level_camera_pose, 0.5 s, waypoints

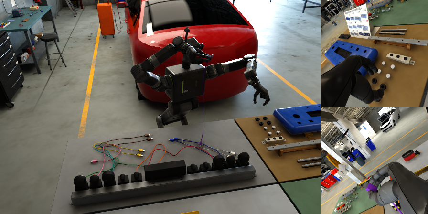R 253 535 1306, 93 25 -27, -28 0 -96, 12, tips 15 32 124, 24 59 126, 6 59 124, -10 43 56, -22 42 51. L 687 973 1505, -6 99 -12, -89 0 45, 45, tips 15 -17 124, 23 -76 125, 6 -77 125, -10 -40 66, -22 -39 60. Base. Camera 1191, -2 55 84, 100 3 0
R563634577593525473472500404012t500500500i500500500m500500500r500500500l500500500 L672743626494599488411500545045t500500500i500500500m500500500r500500500l500500500 B500500500

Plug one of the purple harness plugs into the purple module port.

R562612572594522472472499404000t504527489i498486494m499488494 L672743626494599488410500545044i501500500
